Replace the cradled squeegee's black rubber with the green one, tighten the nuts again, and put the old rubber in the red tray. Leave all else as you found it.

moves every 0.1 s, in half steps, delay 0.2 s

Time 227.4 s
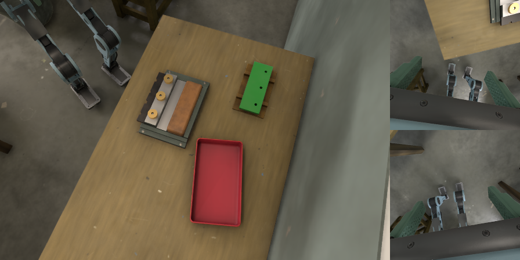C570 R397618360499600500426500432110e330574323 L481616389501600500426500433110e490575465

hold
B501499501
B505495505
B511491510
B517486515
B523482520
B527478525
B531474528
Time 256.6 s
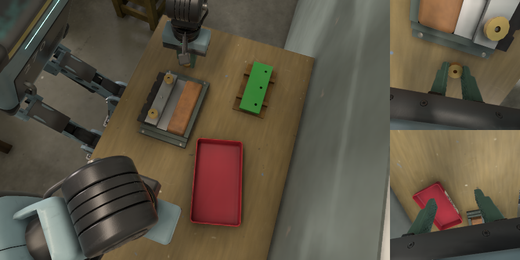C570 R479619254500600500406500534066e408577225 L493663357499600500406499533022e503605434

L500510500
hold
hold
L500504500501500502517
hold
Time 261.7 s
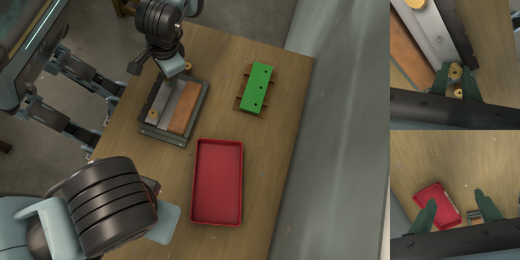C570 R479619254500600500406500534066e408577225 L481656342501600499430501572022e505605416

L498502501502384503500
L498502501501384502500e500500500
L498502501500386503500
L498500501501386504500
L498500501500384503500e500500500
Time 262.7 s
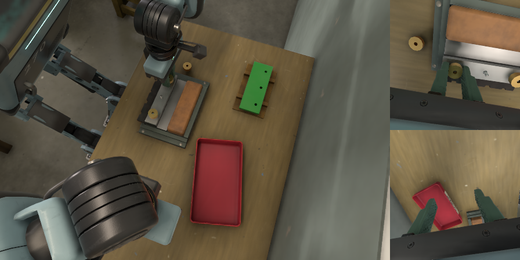C570 R479619254500600500406500534066e408577225 L481656342501600501480501402022e505604415

L498500501498386501500e500500503
L501500502498384501500
L501500502498392501500
L501500502500432500500
L501500502500476500500
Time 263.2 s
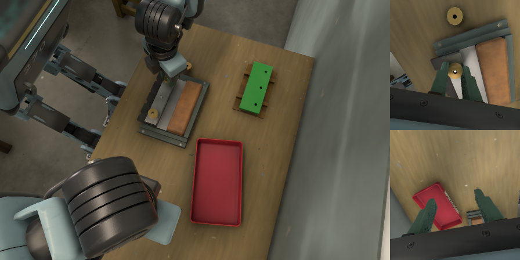C570 R479619254500600500406500534066e408577225 L481656342500600500576500435022e505604415

hold
hold
L501500502498500501511
hold
hold
hold
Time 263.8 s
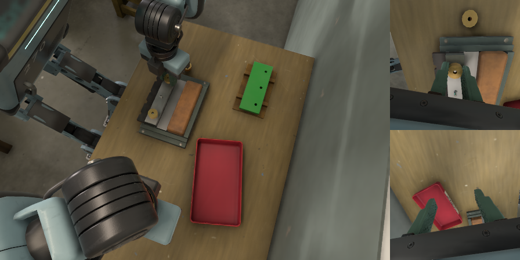C570 R479619254500600500406500534066e408577225 L481656342500600500583500444033e505605416

L499500498500526500500e501492502
L500500500500570500500
L500500500499602498500
L500500500499612498500
L498500501500612500500e500498500
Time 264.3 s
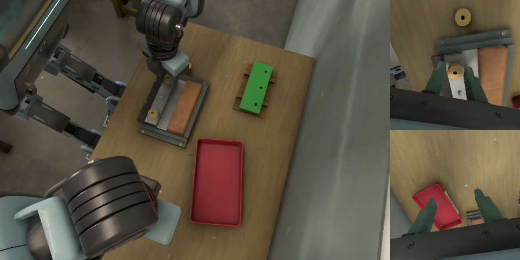C570 R479619254500600500406500534066e408577225 L481656342500600500559500419033e505604416

L498500501498612501500
L500500500498612501500
L500500500500612500500e501496502
L500500500500612500500
L500500500500612500500
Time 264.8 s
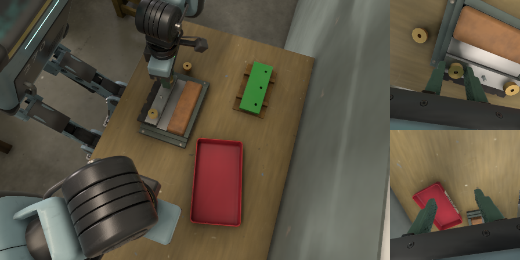C570 R479619254500600500406500534066e408577225 L480656342500600500458500409033e505604416

L500500500500612500500
L502500499497612500500e499496498
L502500499497612500500
L501500502500612500500
L501500502500612500500
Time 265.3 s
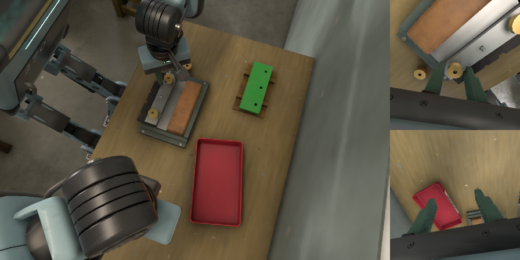C570 R479619254500600500406500534066e408577225 L481656342500600500400500492033e505604416

L502500499500614500500e501496502
L500500500499612498500
L499500498499612498500
L500500500500614500500
L502500499498612501500e500496500
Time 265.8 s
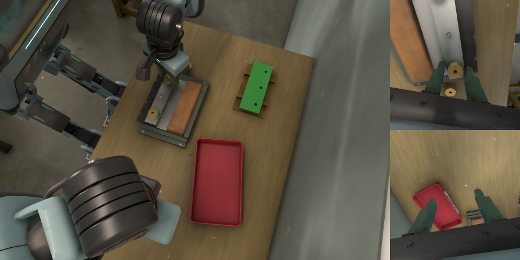C570 R479619254500600500406500534066e408577225 L481656342500600500444500583033e505604416

L502500499498612501500
L500500500500612500500
L499500498499612498500
L499500498497614500500e499496498
L500500500500612500500
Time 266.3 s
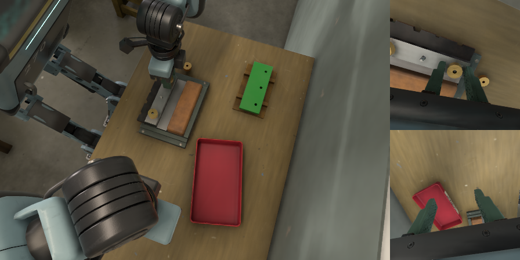C570 R479619254500600500406500534066e408577225 L481656342500600500553500585033e505605415

L500500500500612500500
L500500500500588500500
L500500500498542501500
hold
L500500500500502500500
